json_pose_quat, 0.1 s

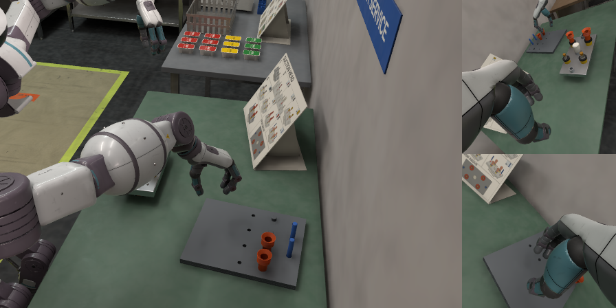R 776 -2 160, 0 0 -100, 91 41 0, 52, tips 21 22 153, 34 94 155, 9 94 154. L 452 578 304, 0 0 -100, -71 71 0, 50, tips 21 -23 153, 30 -93 155, 6 -94 154. Base. Camera 888 -952 981, -6 81 -59, 99 12 6
{"right": {"position": [0.776, -0.002, 0.160], "rotation": [0.001, 0.544, 0.839, 0.000], "gripper": 0.052, "thumb": [0.021, 0.022, 0.153], "index": [0.034, 0.094, 0.155], "middle": [0.009, 0.094, 0.154]}, "left": {"position": [0.452, 0.578, 0.304], "rotation": [0.002, -0.382, 0.924, 0.000], "gripper": 0.050, "thumb": [0.021, -0.023, 0.153], "index": [0.030, -0.093, 0.155], "middle": [0.006, -0.094, 0.154]}, "base": [0.000, 0.000, 0.000]}

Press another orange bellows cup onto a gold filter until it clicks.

{"right": {"position": [0.829, -0.026, 0.150], "rotation": [0.001, 0.519, 0.855, 0.000], "index": [0.034, 0.093, 0.155]}, "left": {"position": [0.452, 0.578, 0.303], "rotation": [0.001, -0.382, 0.924, 0.000], "gripper": 0.049}}
